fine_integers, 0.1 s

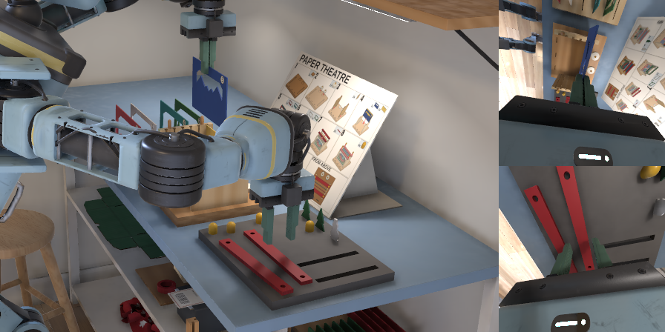R 523 -361 850, -1 0 -100, 100 10 -1, 38. L 517 36 1072, -1 1 -100, 100 6 -1, 1. Base. Camera -74 -1633 1535, 36 86 -36, 93 -37 3
52337,-36131,85026,-21024,-23204,130,3844,51729,3611,107154,-21476,-22806,-20,113,0,0,0

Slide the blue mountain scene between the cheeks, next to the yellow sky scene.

52334,-36129,85024,-21022,-23201,124,3844,52247,1043,105154,-21513,-22843,-17,13,7,-14,0
